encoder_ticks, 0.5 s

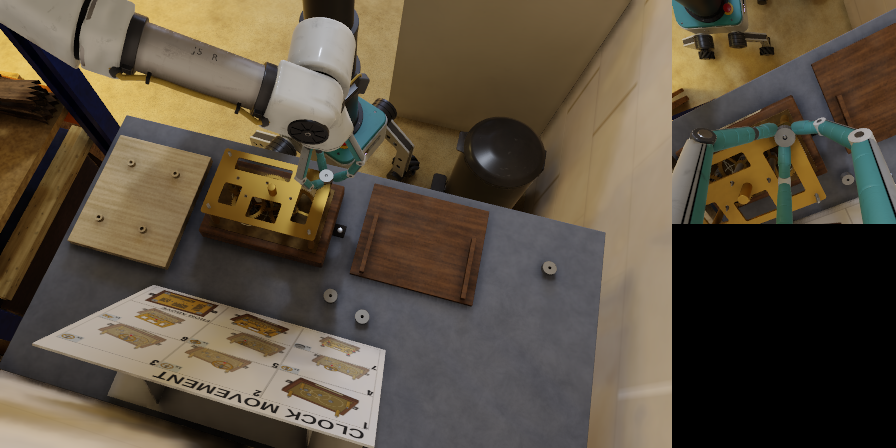R joints 30 92 -56 119 -102 67 -116, 307 -403 87, 0 0 -100, 83 -55 0, 19, tips 0 -15 199, 15 7 199, -13 8 200. Torso joints 517. Base. Camera 573 -717 872, -23 30 -93, 79 61 0
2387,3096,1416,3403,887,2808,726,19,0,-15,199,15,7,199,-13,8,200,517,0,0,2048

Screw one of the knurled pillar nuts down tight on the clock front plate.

2381,3092,1426,3403,883,2815,1524,4,0,-5,197,3,3,195,-2,-1,196,517,0,0,2048
